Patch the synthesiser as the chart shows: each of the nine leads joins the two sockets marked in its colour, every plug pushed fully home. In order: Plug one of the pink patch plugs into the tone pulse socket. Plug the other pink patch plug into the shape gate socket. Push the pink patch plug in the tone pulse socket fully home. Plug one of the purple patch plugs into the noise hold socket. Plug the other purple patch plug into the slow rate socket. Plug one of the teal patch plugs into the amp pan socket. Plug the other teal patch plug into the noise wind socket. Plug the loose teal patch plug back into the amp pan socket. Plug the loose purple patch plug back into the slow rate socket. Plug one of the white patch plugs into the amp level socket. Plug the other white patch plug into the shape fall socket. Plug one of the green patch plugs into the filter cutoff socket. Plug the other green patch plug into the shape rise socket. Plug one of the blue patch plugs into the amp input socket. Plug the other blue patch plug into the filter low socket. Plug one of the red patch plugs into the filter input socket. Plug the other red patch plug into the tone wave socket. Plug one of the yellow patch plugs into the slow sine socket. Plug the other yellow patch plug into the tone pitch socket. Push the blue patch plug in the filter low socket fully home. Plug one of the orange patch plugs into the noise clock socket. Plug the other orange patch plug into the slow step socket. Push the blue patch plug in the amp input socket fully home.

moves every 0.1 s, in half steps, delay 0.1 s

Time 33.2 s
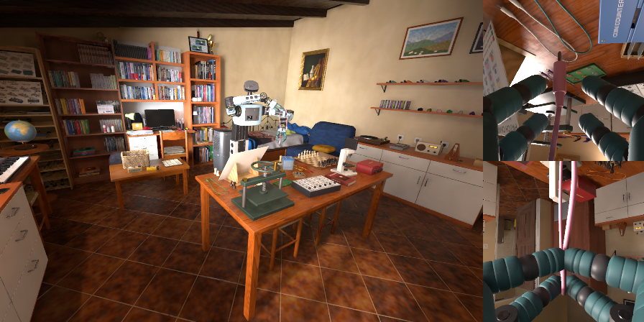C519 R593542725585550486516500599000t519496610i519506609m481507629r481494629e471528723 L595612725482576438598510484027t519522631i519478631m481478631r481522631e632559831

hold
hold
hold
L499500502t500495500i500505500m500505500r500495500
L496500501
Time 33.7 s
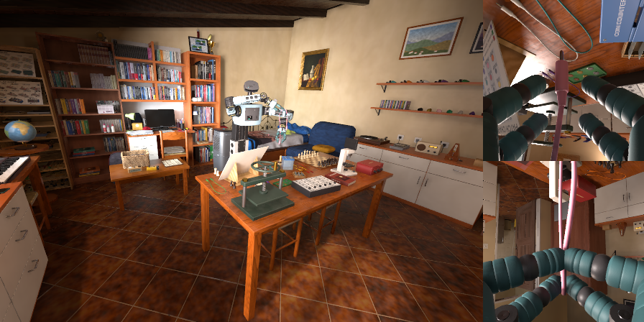C519 R593542725585550486516500599000t519496610i519506609m481507629r481494629e471528723 L594612725482576438598510484027t519522631i519479631m481479631r481521631e632559830

Lt500495500i500505500m500505500r500495500
Lt500495500i500505500m500505500r500495500
L499500502t500495500i500505500m500505500r500495500
Lt500495500i500505500m500505500r500495500
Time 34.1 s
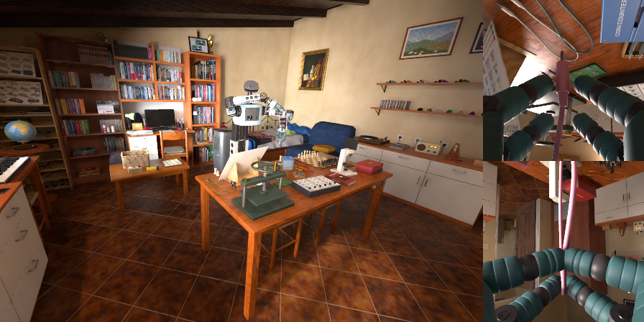C519 R593542725585550486516500599000t519496610i519506609m481507629r481494629e471528723 L594612725482576438598510484014t519515631i519485631m481485631r481515631e632559830

Lt500495500i500505500m500505500r500495500
Lt500495500i500505500m500505500r500495500
Lt500501500i500500499m500505500r500495500
Lt500501499i500500499m500505500r500495500
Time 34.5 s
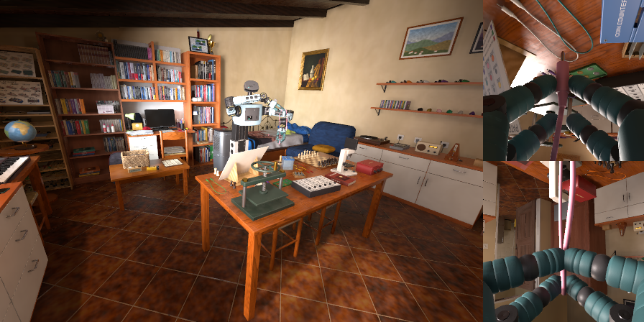C519 R593542725585550486516500599000t519496610i519506609m481507629r481494629e471528723 L594612725482576438598510484008t519511632i519487632m481490631r481510631e632559830

Lt500497499i500504499m500501500r500499500
Lt500486495i500520492m500515492r500485492
Lt500476488i500534480m500529480r500471480
Lt500471482i500541469m500536470r500464470
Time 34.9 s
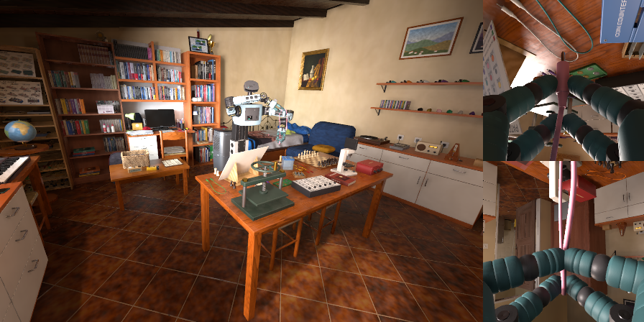C519 R593542725585550486516500599000t519496610i519506609m481507629r481494629e471528723 L594612725482576438598510484005t519510631i519488632m481494630r481506630e632559830

Lm500535471r500465471
Lt500478487i500535476m500529479r500471479
Lt500484492i500528484m500521487r500479487
Lt500488495i500522489m500516491r500484491
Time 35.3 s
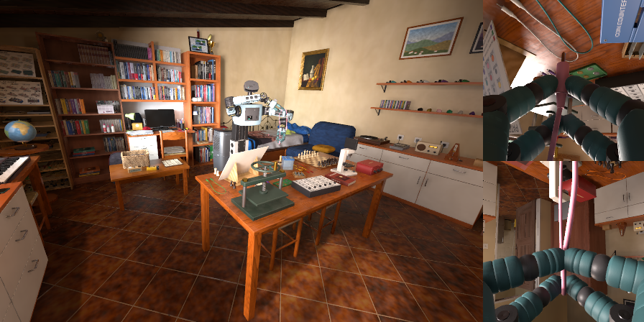C519 R593542725585550486516500599000t519496610i519506609m481507629r481494629e471528723 L594612725482576438598510484004t519508630i519489631m481495630r481505630e632559830

hold
Lt500487494
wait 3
L499498502
L499494515
L504488536
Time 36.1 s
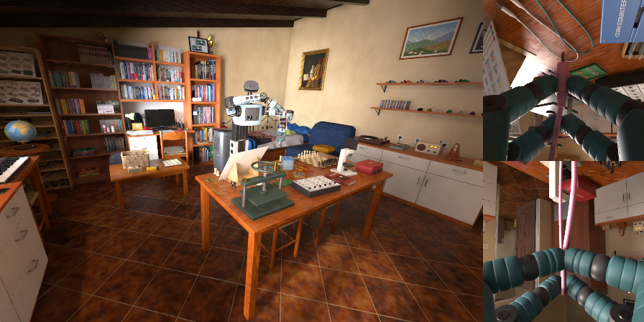C519 R593542725585550486516500599000t519496610i519506609m481507629r481494629e471528723 L594612725482576438598510484005t519509631i519488632m481495630r481505630e632559830

L509482564
L514476585
L514470602500500502500t500484492i500527485m500520488r500480488
L515468607t500481490i500530482m500524485r500476485e517482599
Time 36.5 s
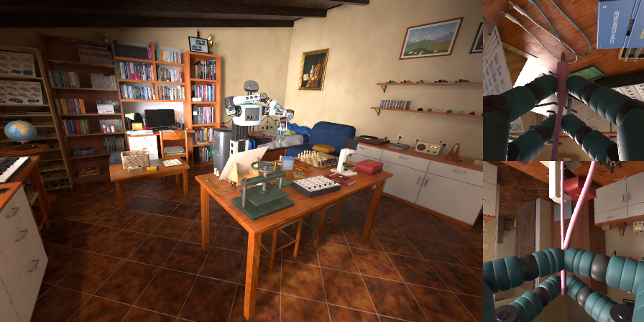C519 R593542725585550486516500599000t519496610i519506609m481507629r481494629e471528723 L596610733482576437598510484005t519509631i519488632m481495630r481505630e635558838

L513470600t500479488i500534478m500527481r500473481e513478598
Re500496500 L511476582t500477487i500537475m500531478r500470478e507484581
L505484556t500475485i500540471m500533474r500467474
L501492531t500474483i500541468m500535472r500466472
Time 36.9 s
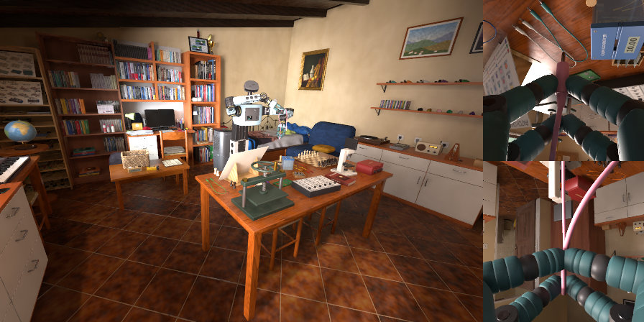C519 R593542726585550486516500599000t519496610i519506609m481507629r481494629e471529723 L598605749482576437598510484004t519509630i519489631m481495630r481505629e637555855

hold
Lt500479488i500535476m500529479r500471479
Lt500485493i500528484m500521487r500479487
Lt500489495i500523488m500516491r500484491
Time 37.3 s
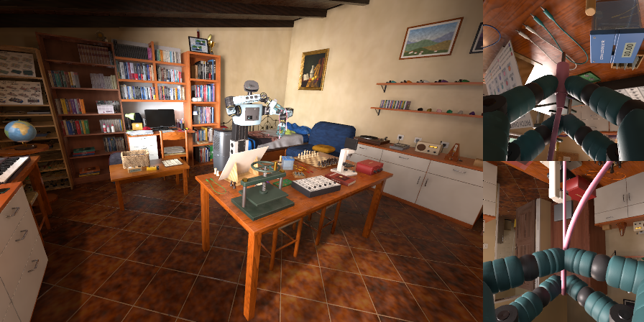C519 R593542725585550486516500599000t519496610i519506609m481507629r481494629e471528723 L599604753481576438598511484003t519508630i519489631m481495630r481505629e637555858

L499498502t500488495
B497493494
B490482484
R489498498500500498500 B483470473
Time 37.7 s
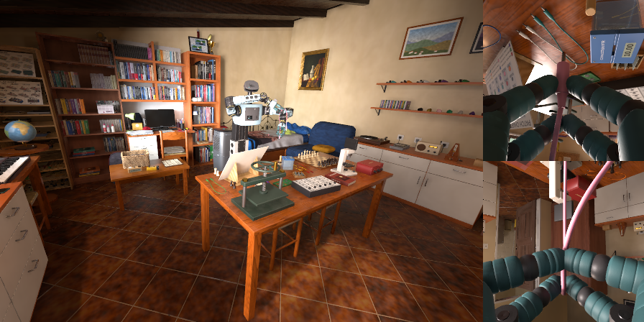C519 R592542725585551486517500599000t519496610i519506609m481507629r481494629e470528723 L598604753481576438598511484004t519509631i519489631m481495630r481505630e636555858

B477460463
B473452456
B469448452
B468447451
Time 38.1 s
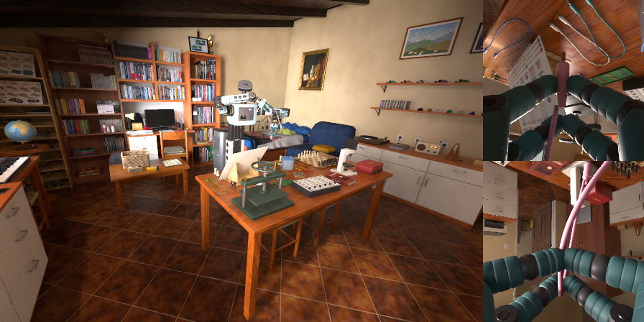C519 R561542715584550477527500596000t519496610i519506609m481507629r481494629e439528726 L570604742475576440596511474004t519509631i519489631m481495630r481505630e620554843

B470448453
B473453457
B478461464
B484472473
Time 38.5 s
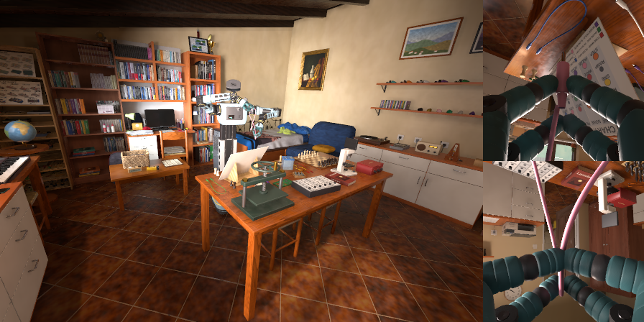C519 R519541708580550466539500592000t519496610i519506609m481507629r481493629e401528735 L531604734467576444591511461004t519509631i519489631m481495630r481505630e595555826

B491484485
B498494494
B505496495
B511492490
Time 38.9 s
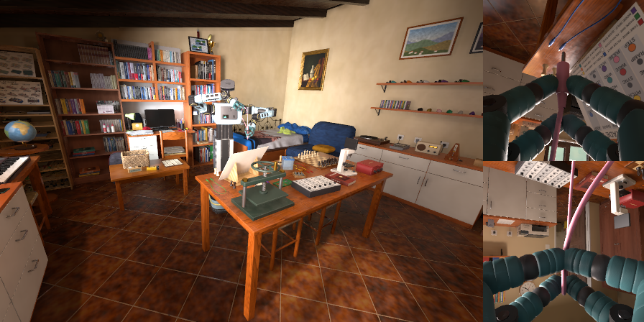C519 R502541707578550461544500590000t519496610i519506609m481507629r481494629e387528740 L516604731464576446589511456004t519509631i519489631m481495630r481505630e585555821

B517487483
B523481477
B529476471
B534472466
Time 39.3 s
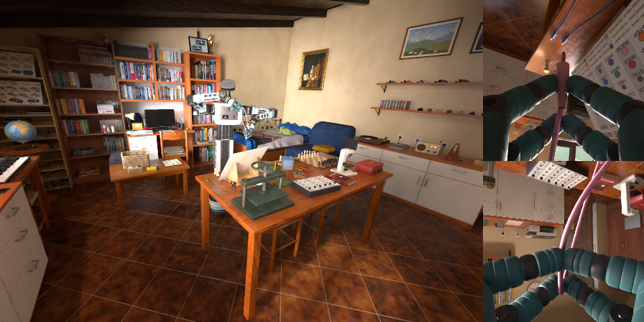C519 R495542697576550458549500587000t519496610i519506609m481507629r481493629e379528735 L510604721461576448587511452004t519509631i519489631m481495630r481505630e581555806

B538469461
B542465457
B545461453
B549458449
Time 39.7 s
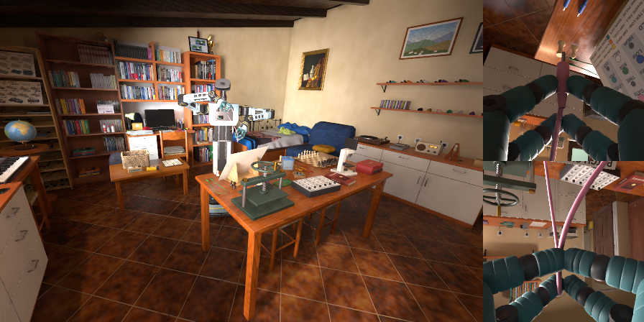C519 R472542674570550450558500581000t519496610i519506609m481507629r481494629e361528726 L489604697456576452581511442004t519509631i519489631m481495630r481505630e569555774

B551456446
B553454444
B555453443
B556452442
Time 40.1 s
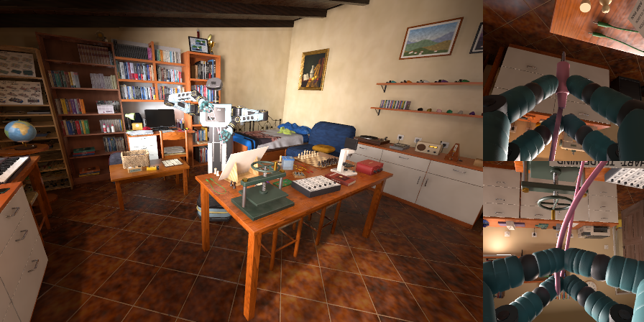C519 R434542648562550439570500571000t519496610i519506609m481507629r481493629e333528716 L455604667449576460571511430004t519509631i519489631m481495630r481505630e547555731

B555452442
B555452443
R496498507 B554454444
B552455446
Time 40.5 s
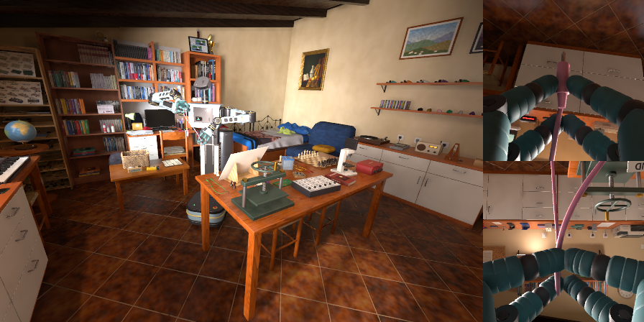C519 R390542626551550430581500558000t519496610i519506609m481507629r481493629e301528711 L413604642443576469558511419004t519509631i519489631m481495630r481505630e515555689

B549458448
B546460452
B543464455
B539467460
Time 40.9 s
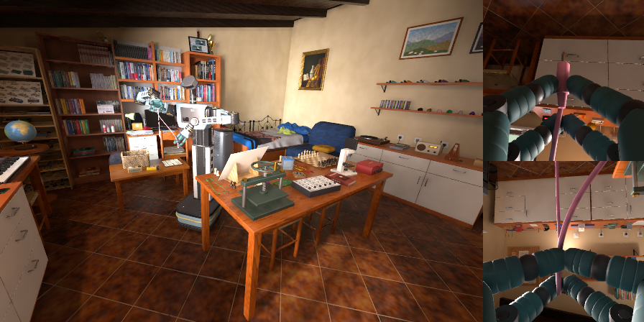C519 R346542613539550423589500545000t519496610i519506609m481507629r481493629e273528711 L372604625439576478545511411004t519509631i519489631m481495630r481505630e480554657

B535471465
B530476470
B524481475
B518485481
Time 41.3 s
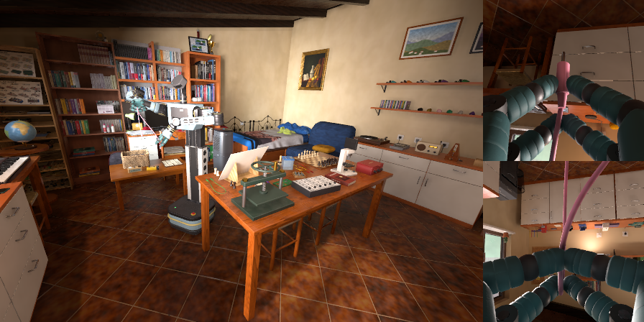C519 R315542609531550419594500535000t519496610i519506609m481507629r481493629e253528713 L342604617437576485535511407004t519509631i519489631m481495630r481505630e453554637

B513490487
B507495493
B506498496
B512500493
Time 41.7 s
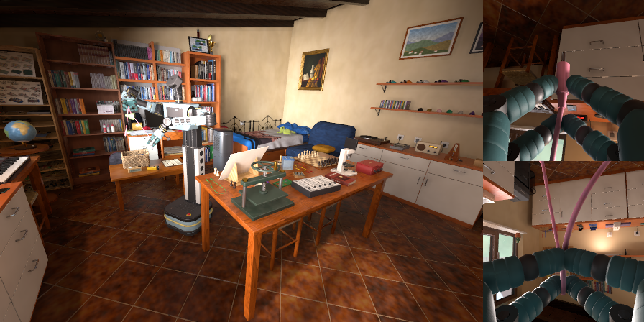C519 R303542608527550418595500531000t519496610i519506609m481507629r481493629e245528715 L331604615436576488531511406004t519509631i519489631m481495630r481505630e442554630

B521500489
B522500488
B513500493
B504500498
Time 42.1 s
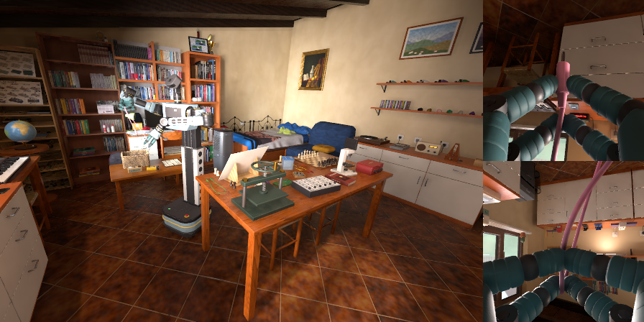C519 R298542603525550417596500529000t519496610i519506609m481507629r481493629e242528711 L325604610436576489529511405004t519509631i519489631m481495630r481505630e436555622

B501500500
B502500499
B503500498
B504500498
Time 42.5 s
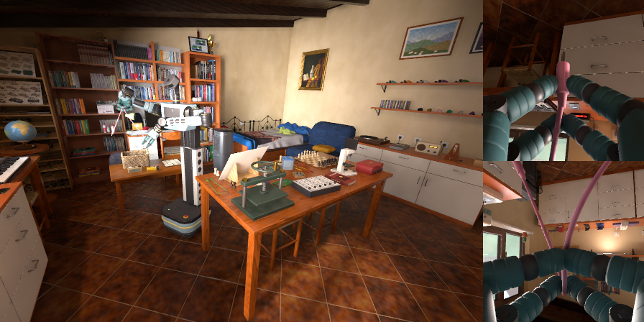C519 R297541604524549417596501528000t519496610i519506609m481507629r481493629e241528711 L324603610436576489528511405004t519509631i519489631m481495630r481505630e435554620

B506500497
B507500496
B507500496
B507499496
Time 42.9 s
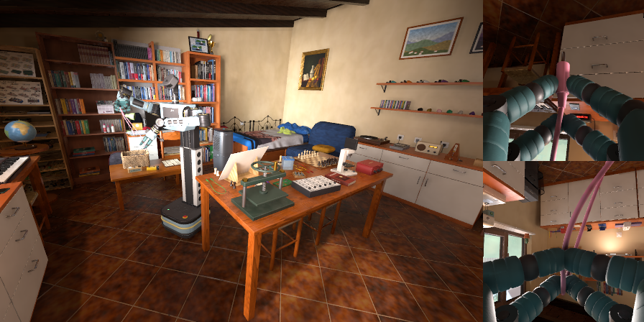C519 R293542600524550417596500527000t519496610i519506609m481507629r481493629e240528710 L321604607436576491527511404004t519509631i519489631m481495630r481505630e433555617

B508499495
B509500495
B510500495
B511500494
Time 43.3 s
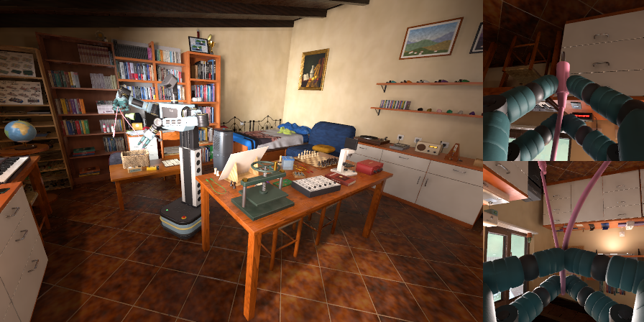C519 R290542599523550416597500526000t519496610i519506609m481507629r481493629e238528709 L318604605436576491526511404004t519509631i519489631m481495630r481505630e430555614

B511500494
Li501523488 B511500494
Li501523488 B511500494
Li501523488 B511500494
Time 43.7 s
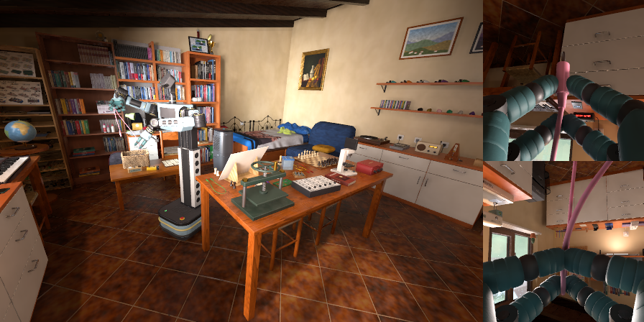C519 R286542596521550416597500525000t519496610i519506609m481507629r481493629e235528707 L314604602435576492524511404004t519509631i519489631m481495630r481505630e425555608

Li501523488 B511500494
Li501523488 B511499494
Li501523487 B510500494
Li501523487 B510500495
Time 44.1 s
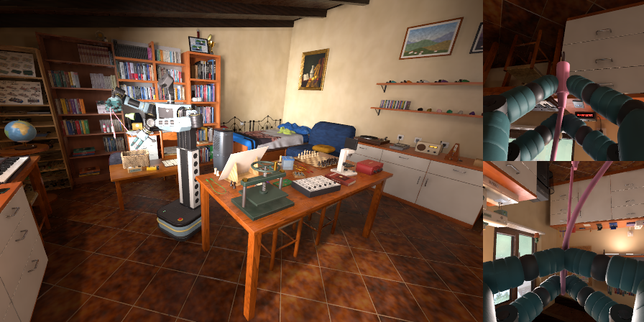C519 R281542593520550416597500523000t519496610i519506609m481507629r481493629e232528705 L309604598435576493523511403004t519509631i519489631m481495630r481505630e421555603

Li501523488 B509500495
Li501523488 B509499495
Li501523488 B508500495
Li501523488 B508500496
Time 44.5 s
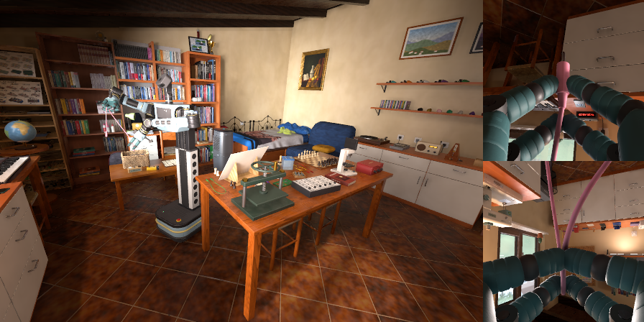C519 R277542591518550415598500521000t519496610i519506609m481507629r481493629e230528704 L305604596435576494521511403004t519509631i519489631m481495630r481505630e417555599

Li501523488 B507500496
Li501523488 B506500497
Li501523488 B505500498
Li501523488 B504500498
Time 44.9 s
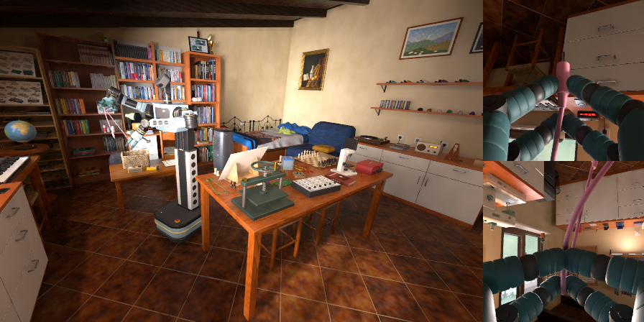C519 R274542589517550415598500520000t519496610i519506609m481507629r481493629e228528702 L302604594435576495520511403004t519509631i519489631m481495630r481505630e414555595

Li501523488
Li501523488 B501500499
Li501523488
Li501523488
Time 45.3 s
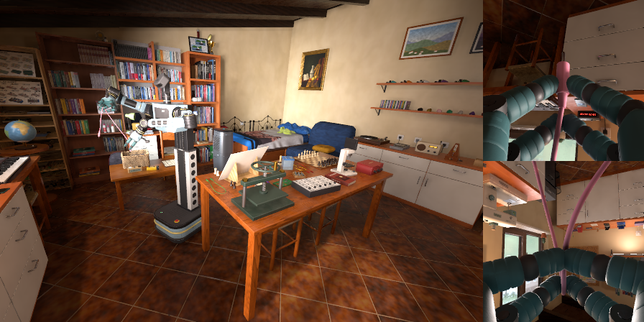C519 R273542589517550415598500520000t519496610i519506609m481507629r481493629e228528702 L301604593435576495520511403004t519509631i519489631m481495630r481505630e413555594

Li501523488 B501500500
Li501523488
Li501523488 B501500499
Li502523488 B502500498
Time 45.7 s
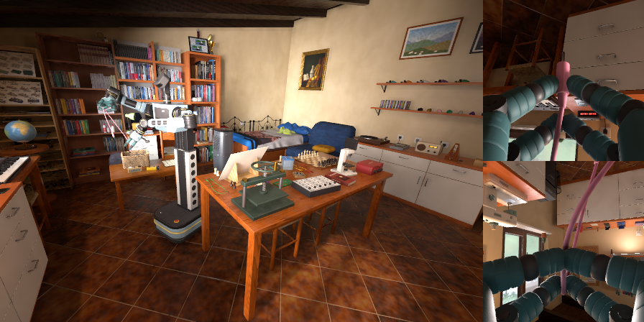C519 R273542589517550415598500520000t519496610i519506609m481507629r481493629e228528702 L301604593435576495520511403004t519509631i519489631m481495630r481505630e413555594

Li502523488
L500498502i502523488 B502500499
Li502523488 B503500499
Li502523488 B504500498
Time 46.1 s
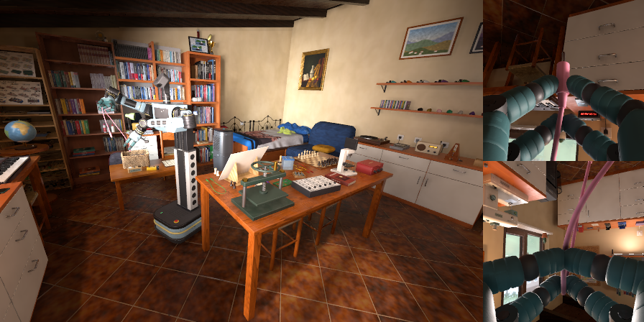C519 R272542588517550415598500519000t519496610i519506609m481507629r481493629e227528702 L300604592435576496519511402004t519509631i519489631m481495630r481505630e412555593

Li502523488 B504500498
Li502523488 B503500498
Li502523488 B504500498
Li502523488 B504500498
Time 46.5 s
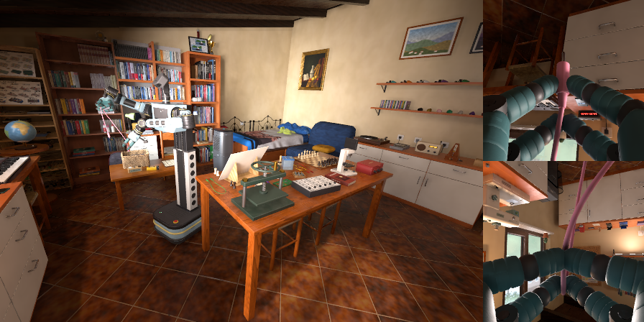C519 R270542587516550415598500519000t519496610i519506609m481507629r481493629e226528701 L298604591435576496519511402004t519509631i519489631m481495630r481505630e411554591

Li502523488 B504500498
Li502523488 B504500497
Li502523488 B505500497
Li502523488 B506500497
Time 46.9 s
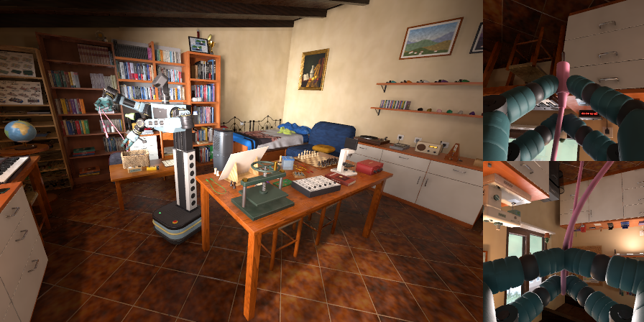C519 R269542586516550415598500518000t519496610i519506609m481507629r481493629e225528700 L297604590435576497518511402004t519509631i519489631m481495630r481505630e409554590

Li502523488 B506500497
Li502523488 B505500497
Li502523488 B505499497
Li502523488 B505499497
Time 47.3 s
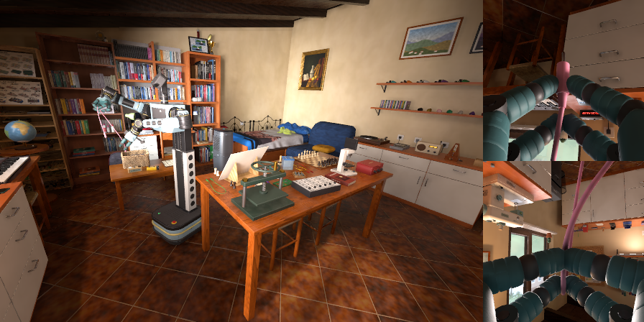C519 R266542585515550415599500517000t519496610i519506609m481507629r481493629e224528700 L294604588435576497517511402004t519509631i519489631m481495630r481505630e406554587

Li502523488 B506500497
Li502523487 B506500497
Li502523487 B506500497
Li502523488 B505500497
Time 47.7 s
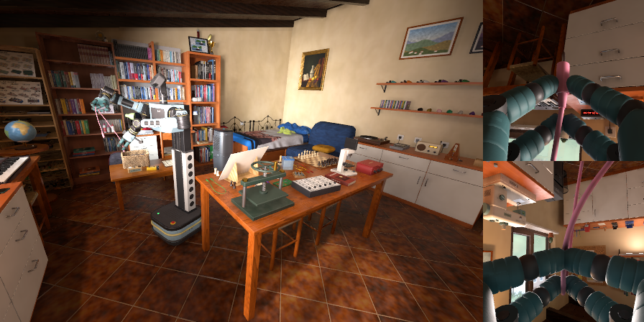C519 R264542584514550414599500516000t519496610i519506609m481507629r481493629e222528699 L292604587435576498516511402004t519509631i519489631m481495630r481505630e404554585

Li502523488 B505500497
Li502523488 B505500497
Li502523488 B506500497
Li502523488 B506500497
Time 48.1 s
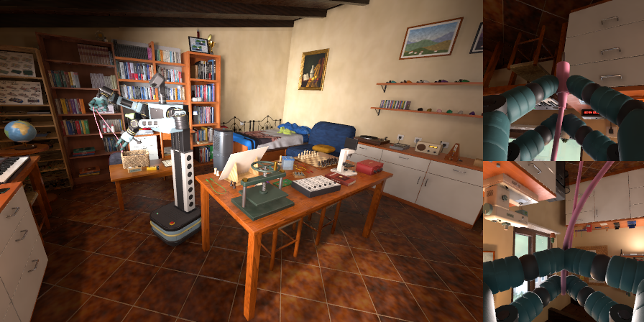C519 R261542583513550414599500515000t519496610i519506609m481507629r481493629e221528698 L290604586435576498515511402004t519509631i519489631m481495630r481505630e402554582

Li502523488 B505500497
Li502523487 B504500497
Li502523487 B505500498
Li502523488 B505500498
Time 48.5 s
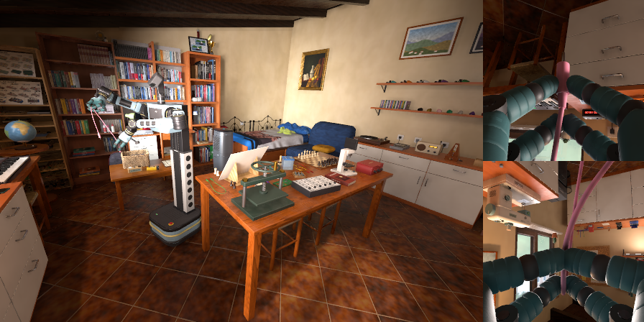C519 R259542582513550414599500515000t519496610i519506609m481507629r481493629e220528697 L287604584435576499514511402004t519510631i519489631m481495630r481505630e399554580

Li502523488 B504500498
Li502523488 B504500498
Li502523487 B504500498
Lt499488495i502523487 B503500498
